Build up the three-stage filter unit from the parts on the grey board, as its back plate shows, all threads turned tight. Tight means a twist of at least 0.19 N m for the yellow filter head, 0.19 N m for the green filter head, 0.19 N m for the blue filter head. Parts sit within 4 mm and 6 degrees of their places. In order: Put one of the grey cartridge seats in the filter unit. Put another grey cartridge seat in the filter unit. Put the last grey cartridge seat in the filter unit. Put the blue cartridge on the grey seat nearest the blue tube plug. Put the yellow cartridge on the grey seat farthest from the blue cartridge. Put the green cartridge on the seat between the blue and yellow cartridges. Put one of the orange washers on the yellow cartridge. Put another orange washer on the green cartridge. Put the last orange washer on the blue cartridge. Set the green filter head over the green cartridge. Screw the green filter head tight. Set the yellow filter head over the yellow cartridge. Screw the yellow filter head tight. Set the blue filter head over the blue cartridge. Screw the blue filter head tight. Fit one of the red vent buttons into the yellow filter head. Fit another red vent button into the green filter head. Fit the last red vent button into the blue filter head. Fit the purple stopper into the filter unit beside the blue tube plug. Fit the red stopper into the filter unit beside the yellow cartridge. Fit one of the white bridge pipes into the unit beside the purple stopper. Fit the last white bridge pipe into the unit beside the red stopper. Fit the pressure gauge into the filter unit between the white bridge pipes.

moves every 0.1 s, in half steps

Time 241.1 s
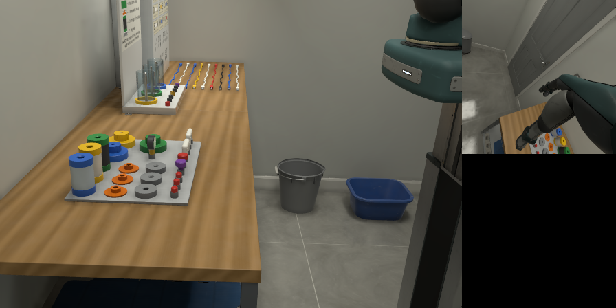C521 R536501451501600499420500440096t515488623i521606624m504606625e623423523

hold
Rm500498500
Ri498500500m500481499
Ri496500500m500456485
Ri495500500m501445462
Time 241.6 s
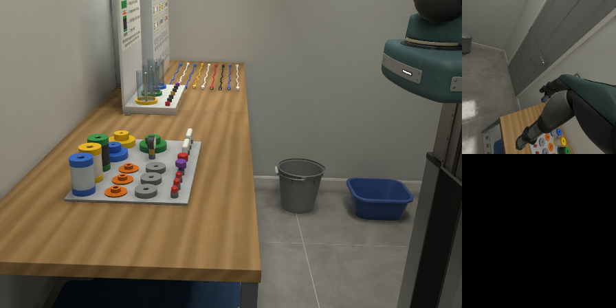C521 R536501451501600499420500440086t515488623i518605624m504572617e623423523

Rm502459456
Ri498500500m502482469
Rm501496487
Rm500499494
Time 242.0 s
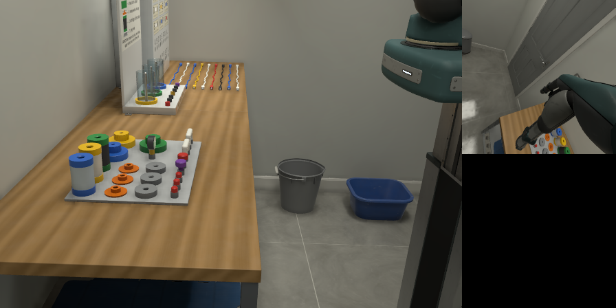C521 R536501451501600499420500440071t515488623i516605624m506544578e623423523

Rt500501500i499499500m500500495
R505498494500498500500t500511501i499489501
R512492482500494500500t500514501
R526506463500486500500t500515501i500486501
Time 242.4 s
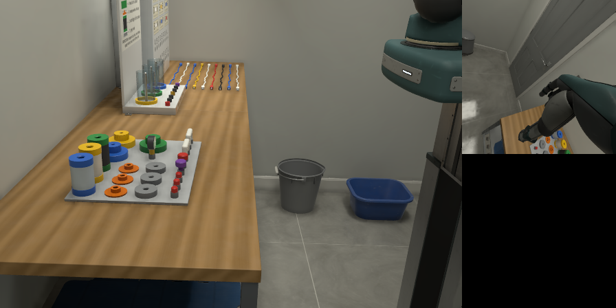C521 R537500448500600499422500437054t515499624i515595625m506544574e623423524

R541530440500478500500t500506501i501493501
R555550421500472500500t501521500i502478500m500500498
R564560410500470500500t500507500i500494500m500500499
R570562404500468500500t501523497i501481498m500500498
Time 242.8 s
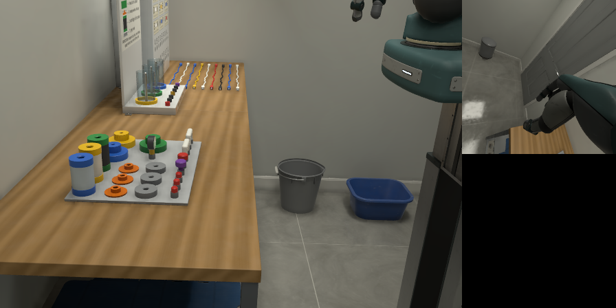C521 R549511432500600500437501422032t516514625i516579626m506544573e616422520

R571562403500470500500t499493499i499509499m500500501
R573562401497470499500
R573564401497472499500i499512500m500500502
R574564403499474498500t500494500
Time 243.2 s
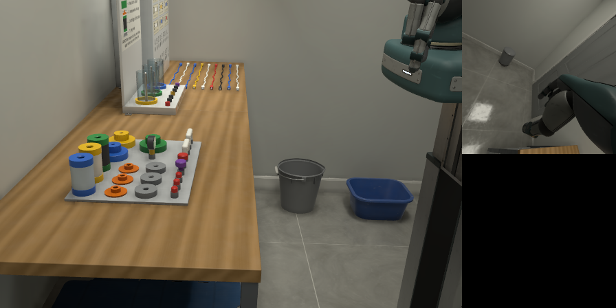C521 R563525411500600501455501411041t515508624i515586625m506544574e606421506

R574564403499474498500
R574564403497476499500
R574562403497478499500
R575562405497478499500
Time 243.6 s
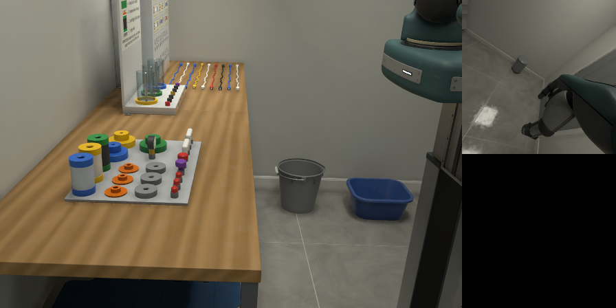C521 R578539391500600501472501404043t515507624i515586625m506544574e601426485

R575564405498480501500
R573564404498482501500
R571562405497482499500
R571562405497484499500
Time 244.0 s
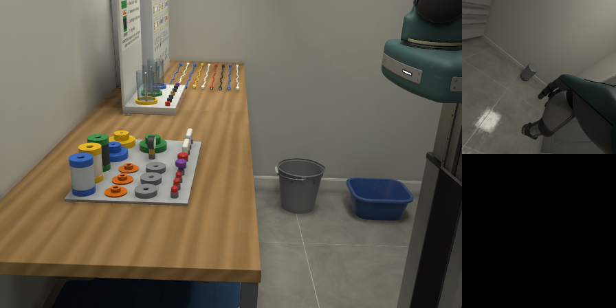C521 R592552370500600500486500401043t515507624i515586625m506544574e602437464

R571564405499484498500
R571564405500486500500
R569562406497486499500
R569562409497488499500
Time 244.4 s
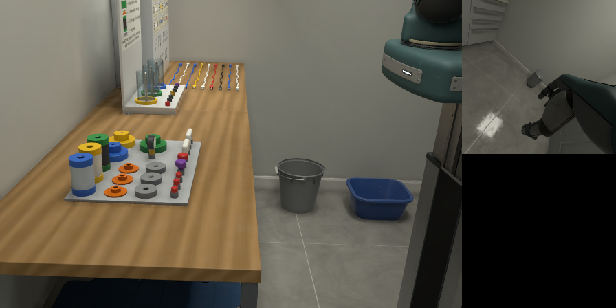C521 R607566350500600501496501400043t515507624i515586625m506544574e606453447

R567560413497490499500
R558552422497492499500
R546542437497492499500
R536532453
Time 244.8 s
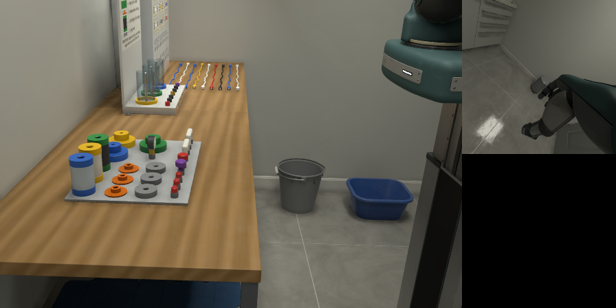C521 R618577334500600501503501400043t515507624i515586625m506544574e611471435

R525522469497496499500
R514512481
R505504494
R502500499500500500500
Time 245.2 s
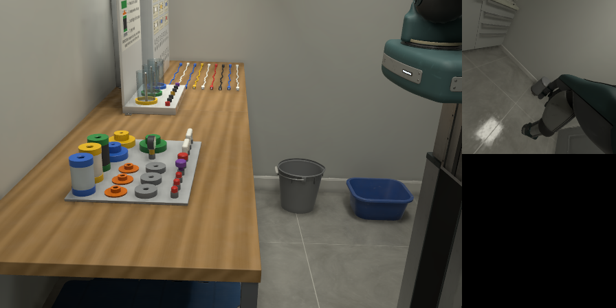C521 R621579331500600500504500400043t515507624i515586625m506544574e613477433

hold
hold
B498500498
B494500492
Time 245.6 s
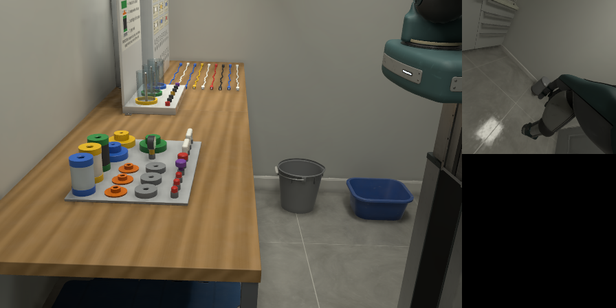C521 R621579331500600500504500400043t515507624i515586625m506544574e613478433

B489500483
R501498502 B483500473
R498498501 B478501465
R498500501 B472501458
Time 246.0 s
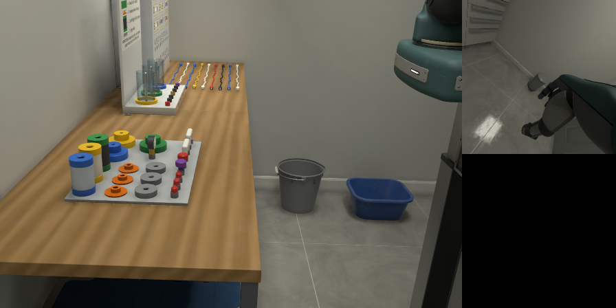C521 R612579332500600500495500400043t515507624i515586625m506544574e614477434

B468501452
B463502445
R500500500 B459502438
B456503434
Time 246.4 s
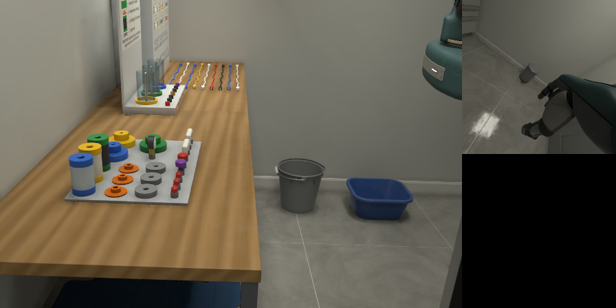C521 R598579336500600500478500403043t515507624i515586625m506544574e617477436

B453503429
R498500501 B450504426
B448504423
B447504421
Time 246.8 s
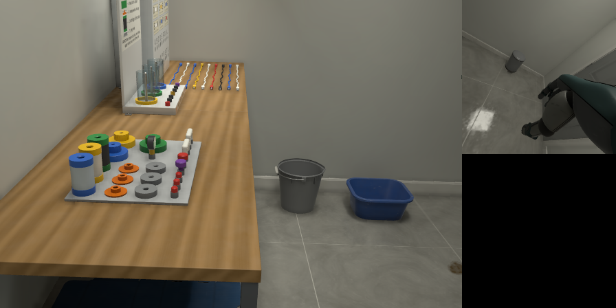C521 R579579346500600500455500410043t515507624i515586625m506544574e621477438

B446504421
B446504420
B446504420
B447504421
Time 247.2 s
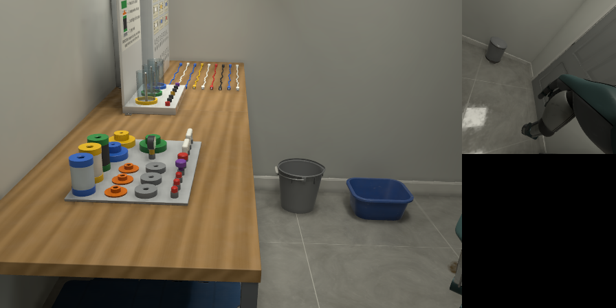C521 R563579360500600500435500424043t515507624i515586625m506544574e626477439

B449504423
B451504427
B454504432
B457503437
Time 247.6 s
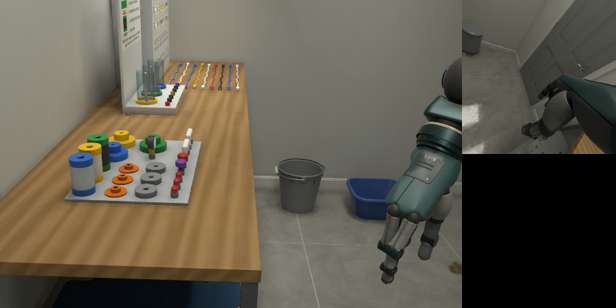C521 R551579376500600500419500441043t515507624i515586625m506544574e631477440

B461503444
R500498500 B465503449
B469502455
R500500500 B474502464
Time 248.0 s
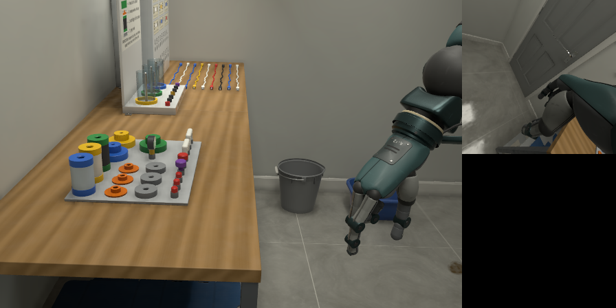C521 R546579388500600500411500454043t515507624i515586625m506544574e635477439

B480502471
B485501479
R501500502 B491501487
R502500499 B496501493
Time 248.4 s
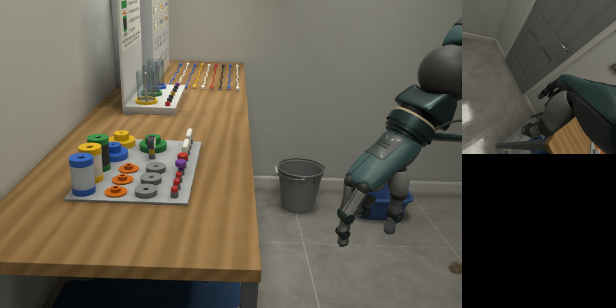C521 R545579392500600500409500459043t515507624i515586625m506544574e636477437

B502501497
B507501499
B513501499
B519501499
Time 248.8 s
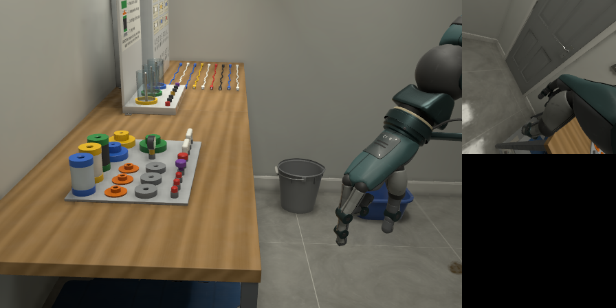C521 R544579393500600500409500457043t515507624i515586625m506544574e636477439

B524501500
B529501500
B533501500
B538500501
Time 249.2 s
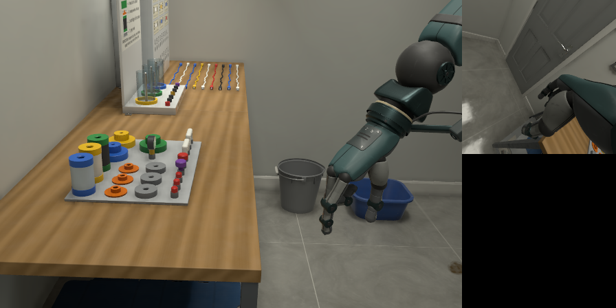C521 R540579401500600500411500455043t515507624i515586625m506544574e631477448

B543500502
B548500504
B552500506
B555500508
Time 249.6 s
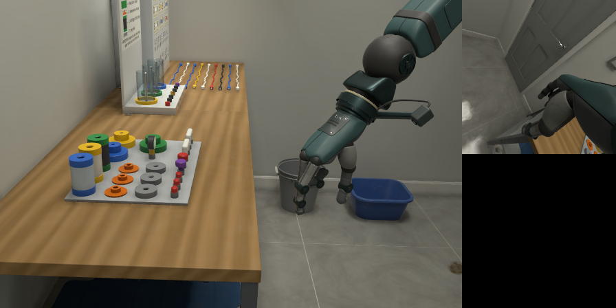C521 R532579415500600500412500453043t515507624i515586625m506544574e622477465

B559500509
B562500510
B565500512
B567500513
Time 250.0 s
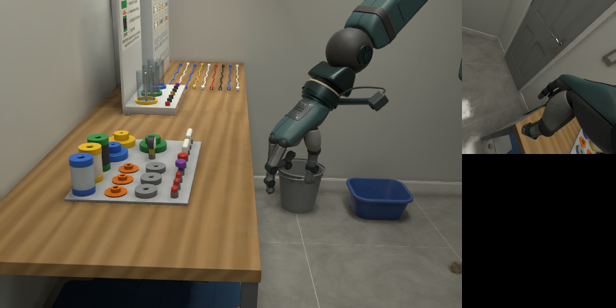C521 R522579433500600500414500449043t515507624i515586625m506544574e610477485

B569500514
B570500515
B572500516
B573500517
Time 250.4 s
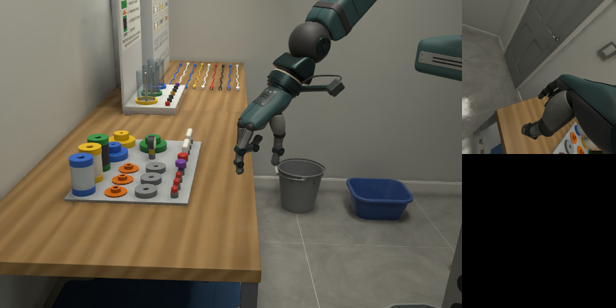C521 R510579453500600500416500445043t515507624i515586625m506544574e595477508

B573500518
B573501519
B573501519
B572501517
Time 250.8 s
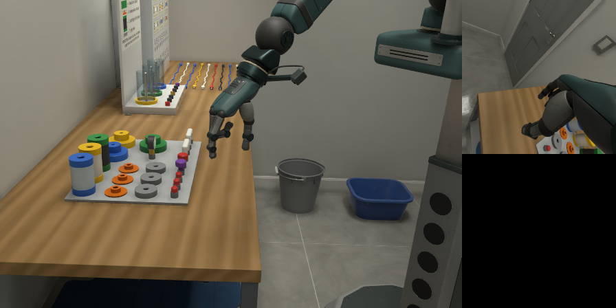C521 R497579471500600500419500441043t515507624i515586625m506544574e579477531

B570501516
B570501517
B568501516
B564501515
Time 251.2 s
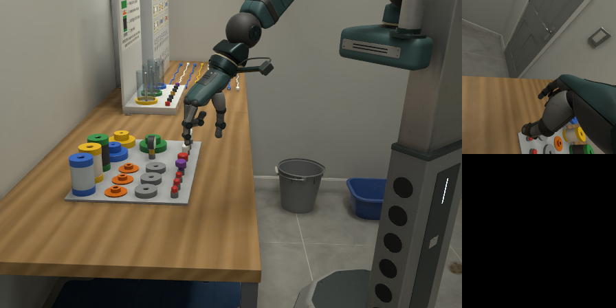C521 R483579487500600500422500437043t515507624i515586625m506544574e562477552

B562501515
B559500514
B556500513
B552500513
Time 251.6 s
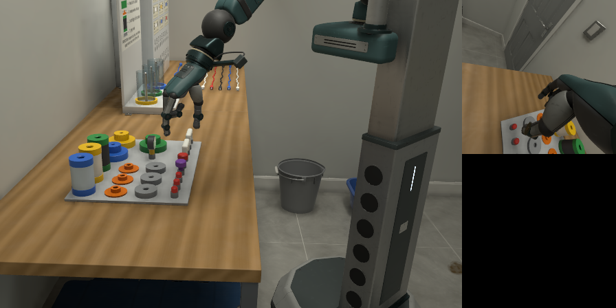C521 R471579501500600500425500434043t515507624i515586625m506544574e547477569

B547500513
B543500511
B539500510
B534500509
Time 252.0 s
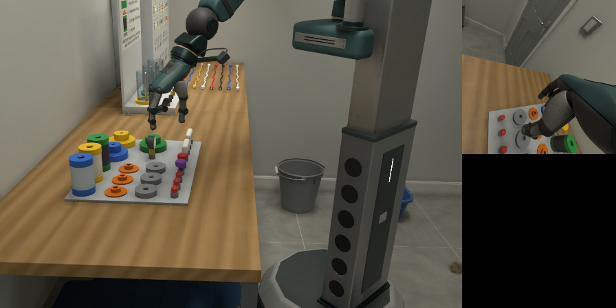C521 R462579510500600500427500432043t515507624i515586625m506544574e536477582

B529500507
B524500506
B518500505
B513500504
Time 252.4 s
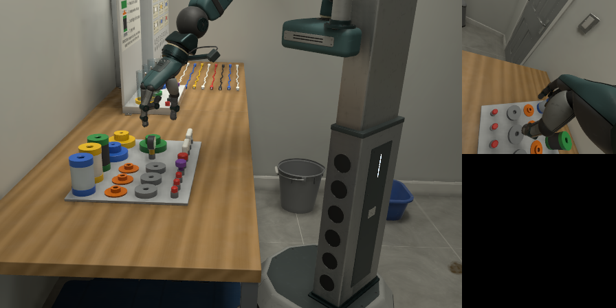C521 R458579515500600500428500430043t515507624i515586625m506544574e529477588

B508500502
hold
hold
hold
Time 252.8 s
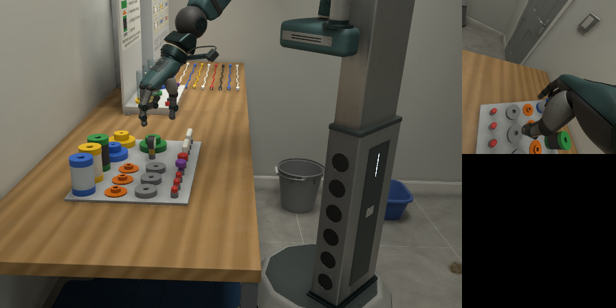C521 R457579515500600500429500430043t515507624i515586625m506544574e528477589

R500504500
R498516501e500518500
R500532500e500532500
R503544501e500542500
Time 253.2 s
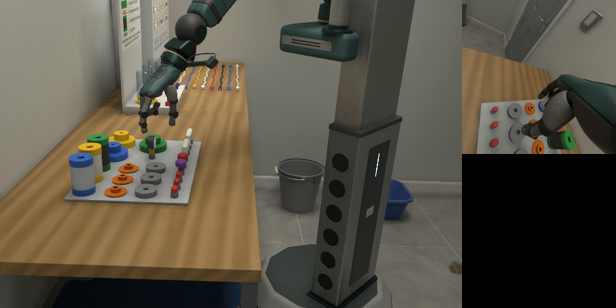C521 R457584515500600500428500430043t515507624i515586625m506544574e528481589

R500548500e499546498
R500546500e499544498
R500536500e500536500
R501534502e501534502
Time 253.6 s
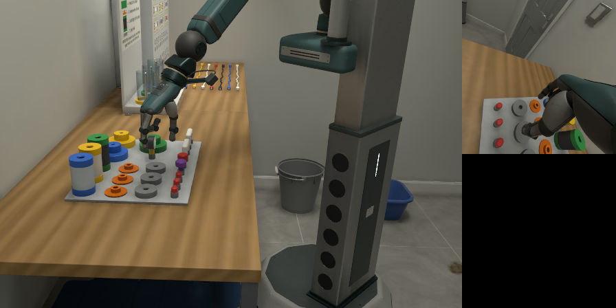C521 R457594515500600500428500430043t515507624i515586625m506544574e528491589

R501538502e500540500
R500540500e500542500
R500540500e500540500
R500536500e500538500
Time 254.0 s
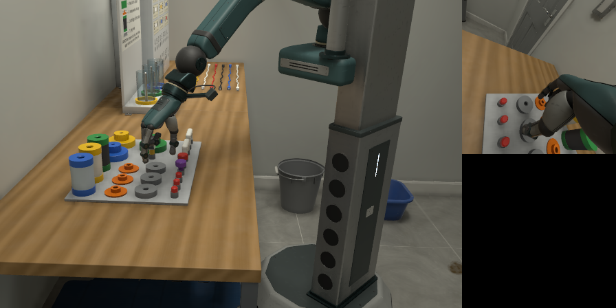C521 R457603515500600500428500430043t515507624i515586625m506544574e528500589

R500532500e501536502
R500524500e502530503
hold
hold
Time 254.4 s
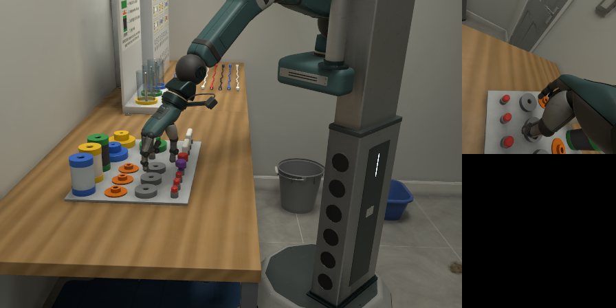C521 R457607515500600500428500430043t515507624i515586625m506544574e528505590

hold
hold
hold
R503488508
R506478523500502500500
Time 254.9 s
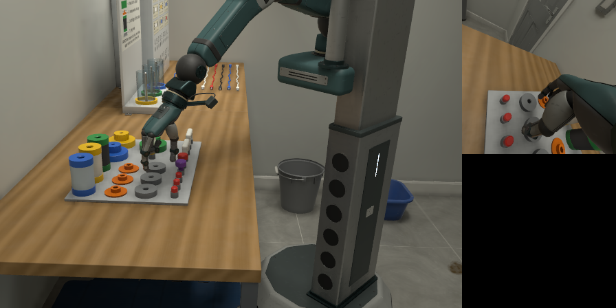C521 R457606516500600500428500430043t515507624i515586625m506544574e528504590

R511478548500506500500
R517484574500508500500
R520486586500508500500
R520488586502508499500
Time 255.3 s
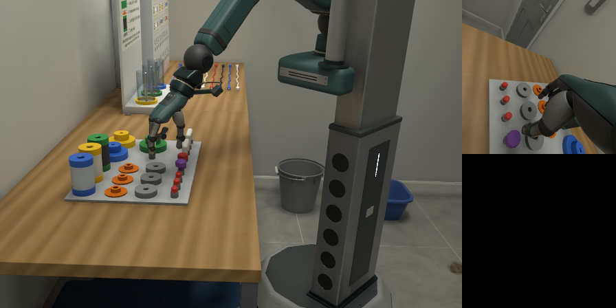C521 R461602530500600499425499434043t515507624i515586625m506544574e530492596

R517492574502508499500
R512494560502506499500
R508494543502504499500
R506496530500504500500
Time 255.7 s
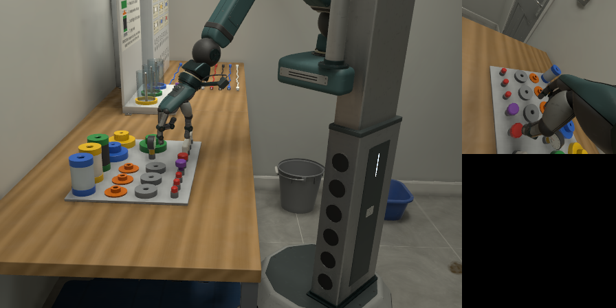C521 R464600543500600500422500437043t515507624i515586625m506544574e532484602

R503498515500502500500
hold
hold
hold
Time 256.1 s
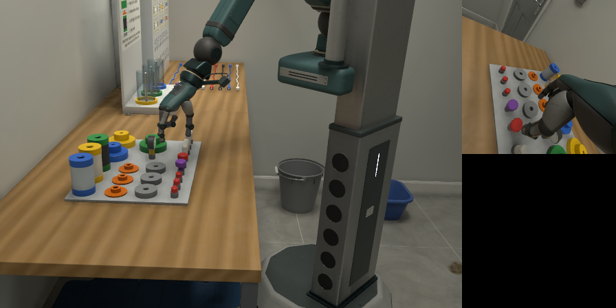C521 R464600545500600500421500438043t515507624i515586625m506544574e532483603

hold
B499500493
B496500480
R499500503 B492500464
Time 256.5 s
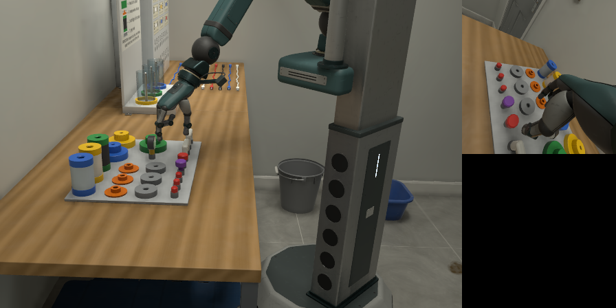C521 R461600549500600500419500441043t515507624i515586625m506544574e532483604

B489500451
B488501440
R498500501 B486501433
B485501430
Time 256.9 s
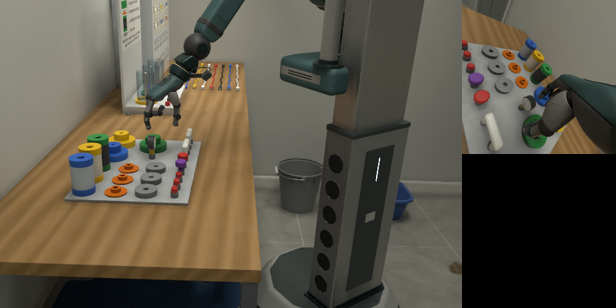C521 R451600572500600500410500457043t515507624i515586625m506544574e530483612

B484501429
B485501431
R501500502 B486501435
B488501444
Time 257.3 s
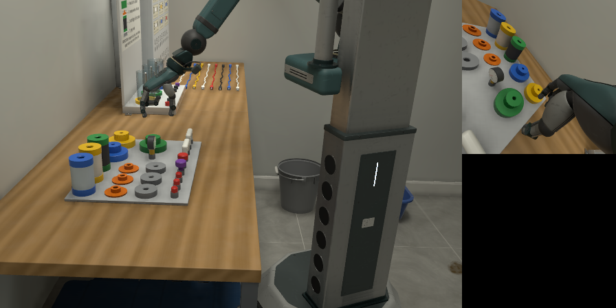C521 R445600598500600500403500477043t515507624i515586625m506544574e531483621

B491501456
B494500470
R499500498 B496500484
R501500497 B496500494
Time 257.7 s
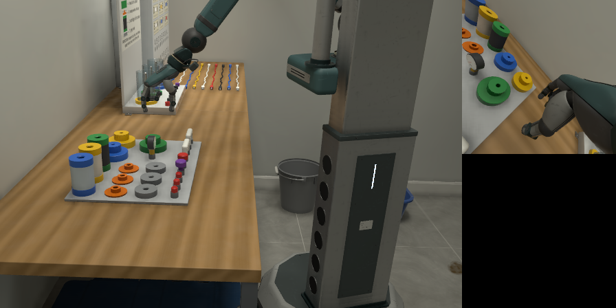C521 R444600608500600500401500485043t515507624i515586625m506544574e532483625

B489500497
B477500495
B464501491
B454501488
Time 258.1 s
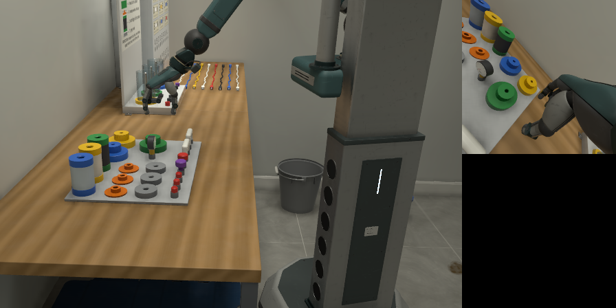C521 R447600600500600500401500487043t515507624i515586625m506544574e535483617

B446501487
B440501486
B437501484
B437501484
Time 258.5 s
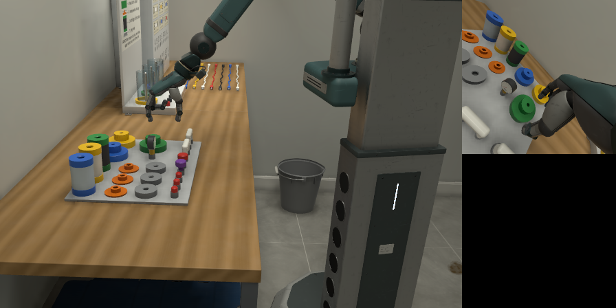C521 R453600581500600500400500491043t515507624i515586625m506544574e540483596

B439501485
B444501486
B451501487
B460500490
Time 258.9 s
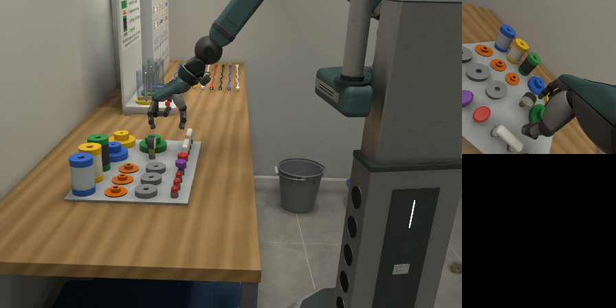C521 R456600565500600500400500496043t515507624i515586625m506544574e545483575

B471500494
B484500495
hold
hold
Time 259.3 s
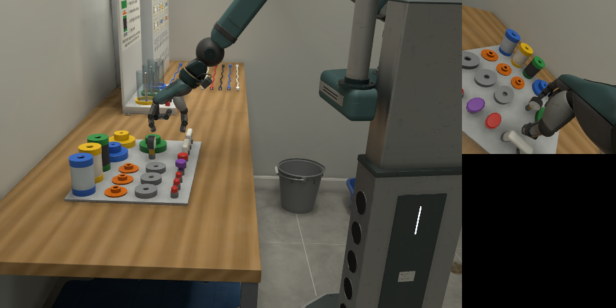C521 R457600560500600500400500497043t515507624i515586625m506544574e546483567

hold
hold
hold
hold
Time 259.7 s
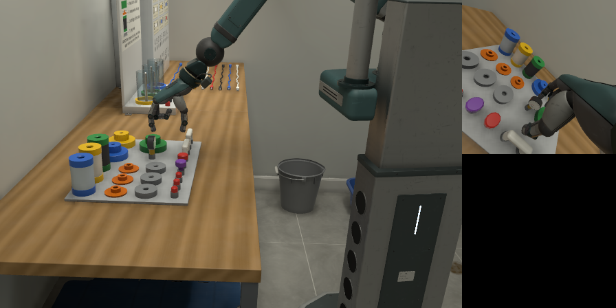C521 R457600561500600500400500497043t515507624i515586625m506544574e546483567

R499490496
R497482485500498500500
R493494461500492500500
R489514437500488500500
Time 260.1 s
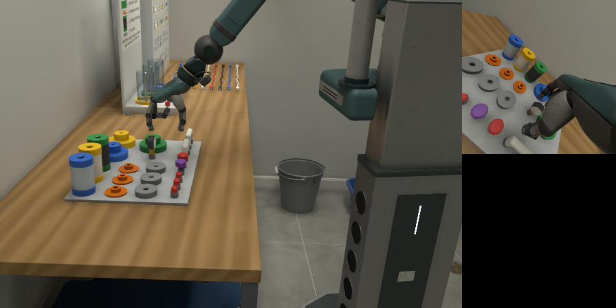C521 R456599555500600500400500493043t515507624i515586625m506544574e547483566

R484526416500486500500
R480528400500484500500
R481528399500484500500
R484532409500486500500
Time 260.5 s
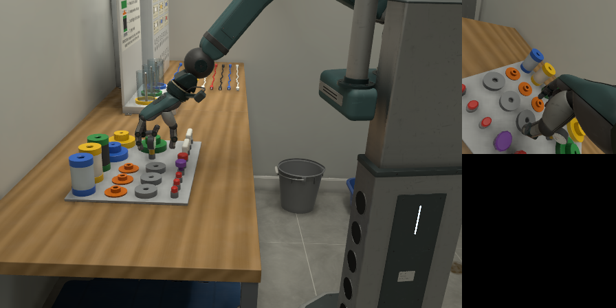C521 R452605535501600500402501481043t515507624i515586625m506544574e543490557

R489536430498488501500
R492538450499492503500
R494532470
R499524484500498500500
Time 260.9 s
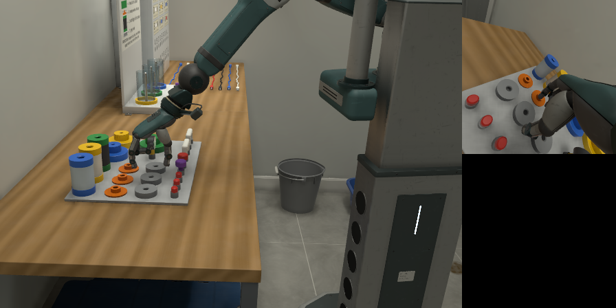C521 R450613525500600500403500476043t515507624i515586625m506544574e539499551

R501514494
hold
hold
hold
R500510500
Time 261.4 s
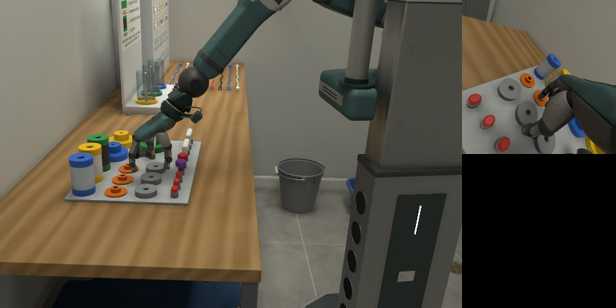C521 R450614525500600500403500476043t515507624i515586625m506544574e539500551

R499522498
R500526500
R500524500t500506500i500494500
R500520500
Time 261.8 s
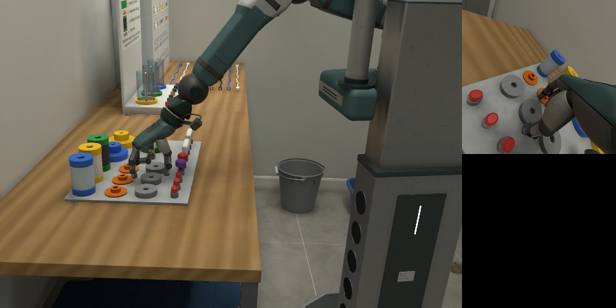C521 R450619525500600500403500476041t515508624i515585625m506544574e537504550

R500514500t500506500i500494500
Rt500504500i500495500
Rt500503500i500495500
R503500501t500503500i500495500
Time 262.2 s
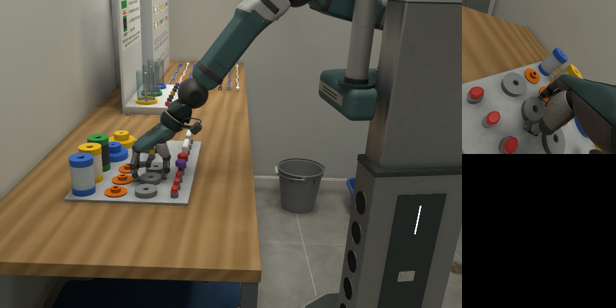C521 R450621525500600500403500476032t515513624i515578625m506544574e537505550

Ri500497500
Rt501509499i501491499m500500497
Rt501515498i501486498
Rt501515498i501485498m500500497
